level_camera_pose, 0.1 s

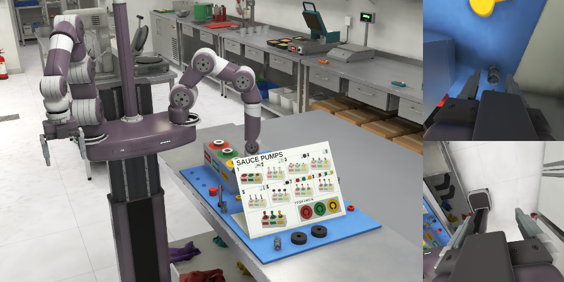R -474 578 1348, 0 100 0, -92 0 -40, 94. L 135 968 1795, 0 100 0, 40 0 -92, 56. Base. Camera 1023, -2 37 93, 100 4 0
R382645587500600500408500460094 L534742699500600500540500408056 B500500500

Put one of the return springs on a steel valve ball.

L534742699500600500540500408017
